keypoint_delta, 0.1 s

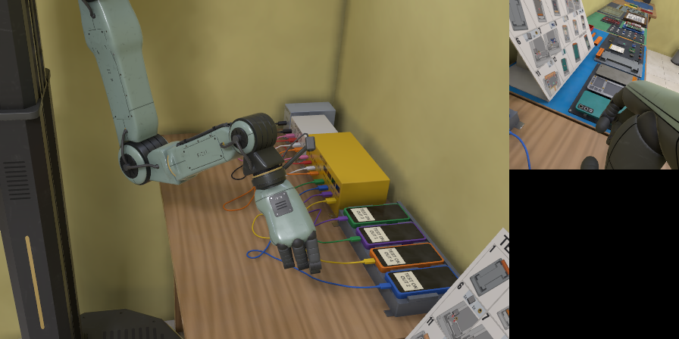R 137 693 894, 31 94 17, 22 10 -97, 23, tips 22 27 129, 23 85 131, 8 53 90, -13 49 80. Base. Camera 830, 2 49 87, 100 -5 0

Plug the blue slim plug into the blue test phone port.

R499499499497499512502501490t498493505i498507505m500500500r500500500 B500500500
